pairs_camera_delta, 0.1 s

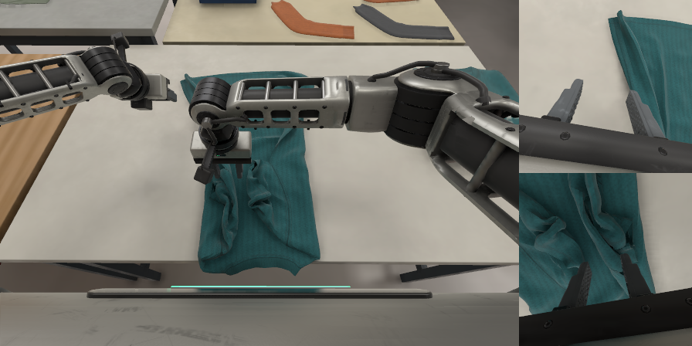R -72 -1 537, 0 50 87, -100 0 0, 40. L -258 -197 604, 0 -12 99, 100 1 0, 59. Base. Head 0 60. Camera 1337, 0 -50 -87

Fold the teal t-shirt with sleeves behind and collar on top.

R: position x=-21 y=+14 z=-5 | L: position x=-2 y=-18 z=+13 rotation rx=+2.5 ry=+0.0 rz=+0.0 | base forward=+0 left=+0 turn_left=+0.0
